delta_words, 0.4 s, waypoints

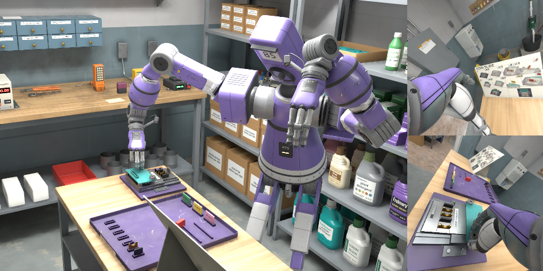R -228 764 1680, 1 100 0, 9 0 -100, 22, tips 15 29 124, 24 67 125, 6 65 125, -10 40 66. L 248 380 1057, 0 100 0, 39 0 92, 96, tips 15 12 123, 21 -106 124, 4 -106 125, -13 -107 122. Base. Camera 834, 1 35 94, 100 -4 0

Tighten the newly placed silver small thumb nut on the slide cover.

R right 1 away 1 ccw 6 close 4t500500500i500493500m500499500r500500500 L right 0 B500500500
